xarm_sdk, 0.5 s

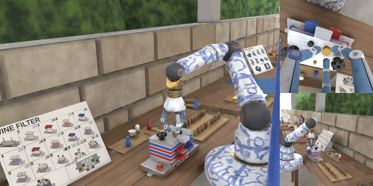R 348 115 160, 1 0 -100, 21 98 0, 31, tips 0 -23 147, 20 12 147, -20 12 147. Base. Camera -229 998 630, 63 -73 -28, -77 -64 -5
arm.set_servo_cartesian([347.9, 115.5, 160.4, 179.9, 0.5, 168.2])
arm.set_gripper_position(183)
arm.move_thumb(0.0, -23.0, 146.5)
arm.move_index(20.3, 11.6, 146.9)
arm.move_middle(-20.3, 11.7, 147.0)
base.move(0.0, 0.0, 0.0)

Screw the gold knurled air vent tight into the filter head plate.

arm.set_servo_cartesian([348.1, 116.4, 150.0, 180.4, 0.7, 196.2])
arm.set_gripper_position(180)
arm.move_thumb(0.0, -22.4, 146.3)
arm.move_index(20.2, 11.6, 147.0)
arm.move_middle(-20.2, 11.5, 147.0)
base.move(-0.1, 0.1, 0.0)
